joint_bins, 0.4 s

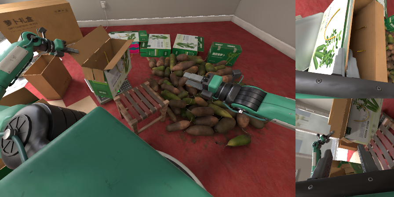R joints 93 27 -104 110 -127 -3 96, 509 148 510, 7 98 -16, 46 -18 -87, 50. L joints 118 120 -104 85 -70 56 -4, 371 826 460, 82 -1 -58, 35 -78 51, 2. Torso joints 50. Camera 108 46 838, 50 40 -77, 62 -78 0

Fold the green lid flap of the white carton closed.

128 128 128 128 128 128 128 116 141 122 131 90 144 158 89 0 128
